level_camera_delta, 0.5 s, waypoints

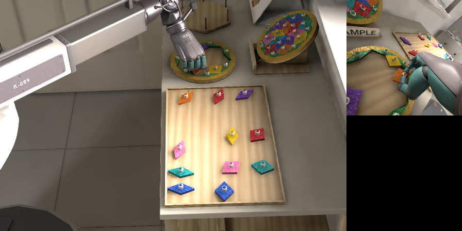R 21 1131 1423, 7 99 11, 54 5 -84, 0, tips 18 36 104, 19 58 104, 7 34 78, -8 29 70, -18 31 62. Camera 1154, -3 68 73, 100 4 0

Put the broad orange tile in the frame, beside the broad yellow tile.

R500513500t500501498i501497499m500500500r500500499l501500500
